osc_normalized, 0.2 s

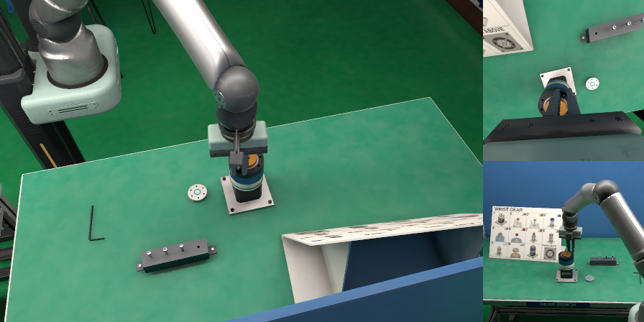R 390 -468 145, 0 0 -100, -99 14 0, 12. Camera 291 -962 827, 13 60 -79, 97 -23 -2

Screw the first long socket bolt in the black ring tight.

[-0.011, 0.000, -0.002, -0.002, 0.001, -0.329, 1.00]
